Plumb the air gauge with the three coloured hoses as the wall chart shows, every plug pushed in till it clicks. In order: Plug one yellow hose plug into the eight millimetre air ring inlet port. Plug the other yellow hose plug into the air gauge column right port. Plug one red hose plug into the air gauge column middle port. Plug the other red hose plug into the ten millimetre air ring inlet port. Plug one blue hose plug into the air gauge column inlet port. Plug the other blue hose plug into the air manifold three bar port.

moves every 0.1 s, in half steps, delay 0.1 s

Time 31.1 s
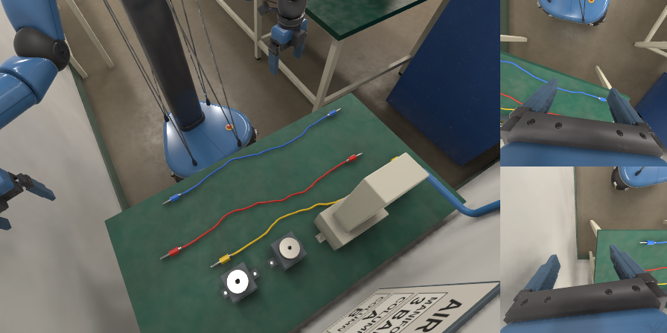C563 R368637294500600500575500566094e383590372 L525637410500600500575500566094e484602474

hold
B501501499
B505502498
B511505495
B516507492
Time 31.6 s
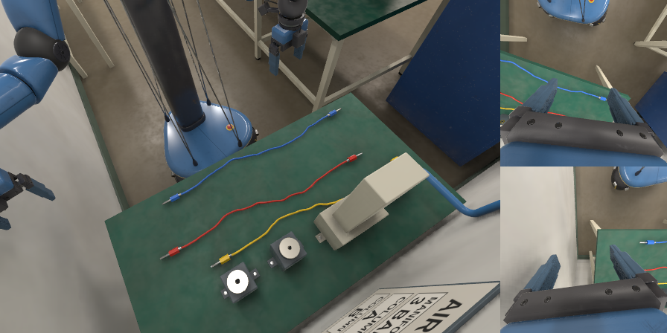C563 R368637294500600500575500566094e383590371 L526637409500600500575500566094e485602473

B520509490
B524511489
B528513487
B531514485
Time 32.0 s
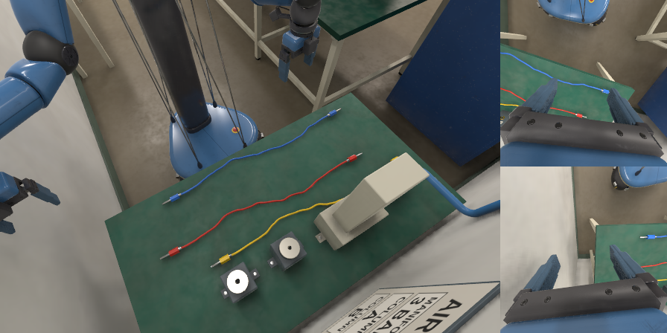C563 R372637291500600500578500563094e389590369 L534637401500600500577500563094e493602468

B534515484
B535515483
B536516482
B537516482
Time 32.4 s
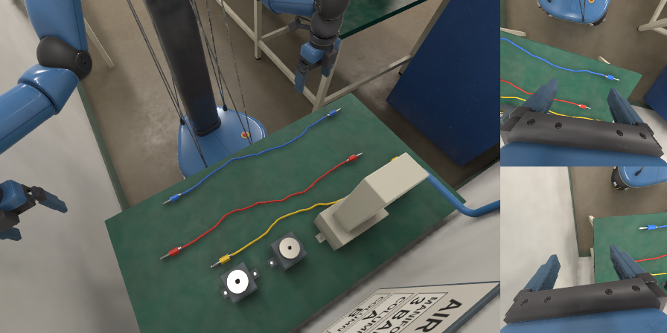C563 R378637286500600500581500559094e399590363 L545637388500600500581500559094e508602457

B537516483
B535515483
B533515484
B530514485
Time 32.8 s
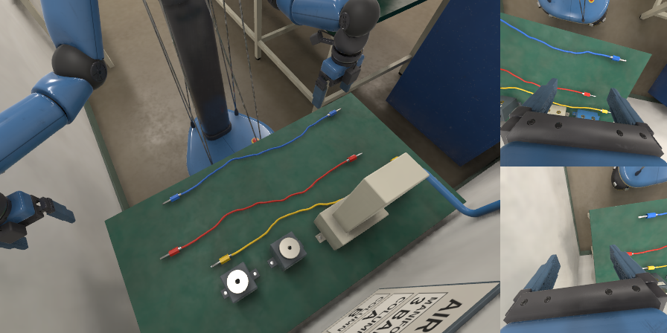C563 R384637281500600500584500555094e409590357 L556637374500600500584500555094e523602445

B527512487
B523510489
B519508491
B514506493
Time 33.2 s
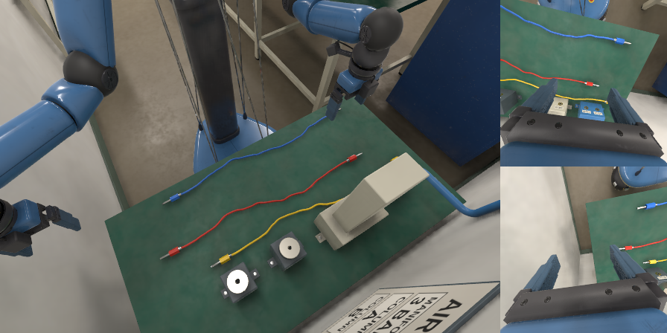C563 R389637277500600500586500552094e416590352 L564637363500600500586500552094e534602435

B509504495
B504502498
hold
hold
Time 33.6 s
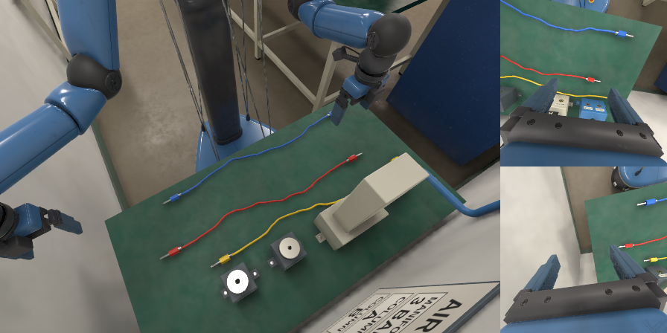C563 R390638276500600500586500551094e419590350 L566637360500600500586500551094e537602431

hold
hold
hold
R502502500 L502502500
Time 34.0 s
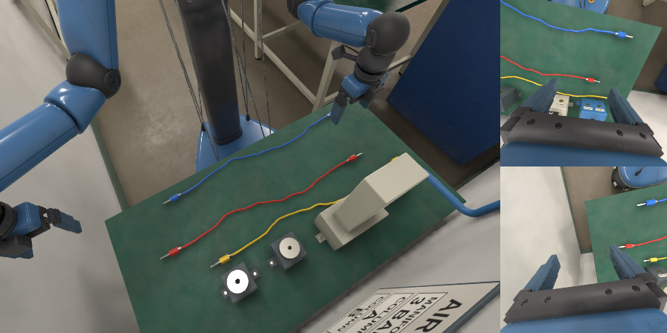C563 R389637276500600500586500551094e419590350 L565637360500600500586500551094e537602431

R500510500e500510500 L500510500e500510500
R499524502e500526500 L499524502e500526500
R499536502e500538500 L498536500e500538500
R500546500e500542500 L500546500e500542502
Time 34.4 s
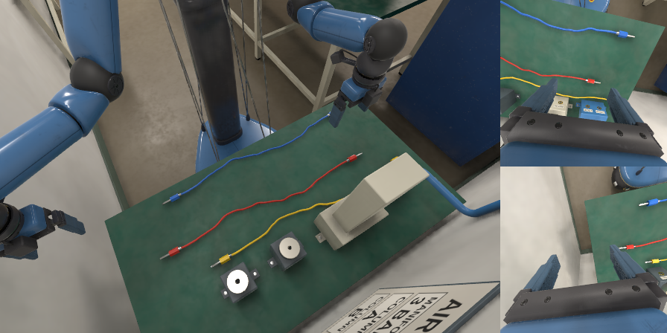C563 R389641277500600500586500551094e419593350 L565641360500600500586500551094e537605431

R501550498e500542500 L502550500e499542502
R502548500e500542500 L500548500e499542502
R500542500e500540500 L500542500e500540500
R499538502e500540500 L500538500e500540500
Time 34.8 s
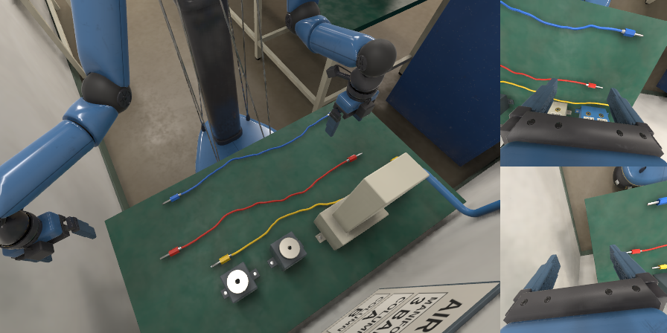C563 R389652276500600500586500551094e419602350 L565652360500600500586500551094e537614432

R499536502e500540500 L500536500e500540500
R500538500e500540500 L500538500e500540500
R500540500e500540500 L500540500e500540500
R500540500e500540500 L500540500e500540500
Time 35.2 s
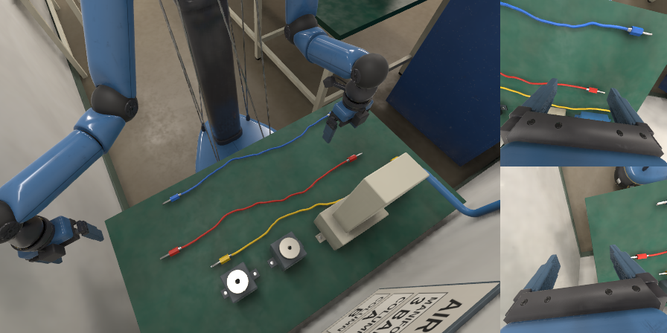C563 R389661276500600500586500551094e419611350 L565661360500600500586500551094e537623432

R500538500e500540500 L500538502e500540500
R500532500e500540500 L500532502e500540500
R500520500e500534498 L500520500e501534498
hold
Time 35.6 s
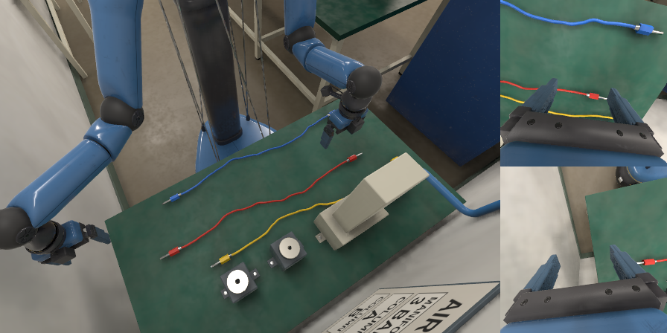C563 R389669276500600500586500551094e419620350 L565669360500600500586500551094e537632432

L500500500
hold
hold
hold
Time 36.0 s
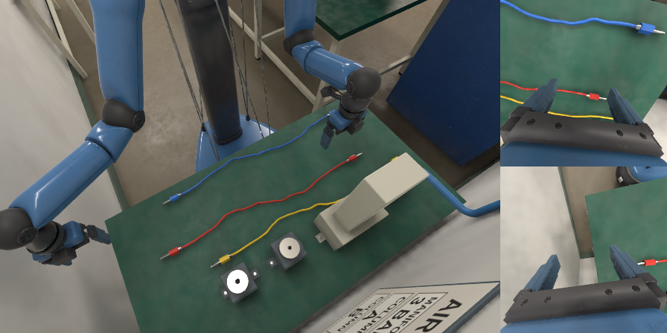C563 R389669276500600500586500551094e419622350 L565669360500600500586500551094e537634431

R517500502498512500460 L510500499497490497460
R533500502496524501460 L520500499497478495460
R552500501494536501460 L531500500499466494460
R568500501492544502464 L542500502499456494500
